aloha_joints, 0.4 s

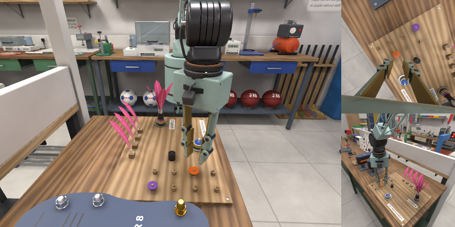R joints 1 56 77 0 48 36, 962 -8 66, -2 0 -100, -60 -80 1, 37. Torso joints 167. Camera 1383 -77 411, -89 -1 -46, -2 100 0
[0.010, 0.973, 1.346, 0.005, 0.841, 0.631, 0.21, 0.167]

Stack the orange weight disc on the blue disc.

[0.014, 1.025, 1.286, 0.001, 0.829, 0.628, 0.21, 0.167]
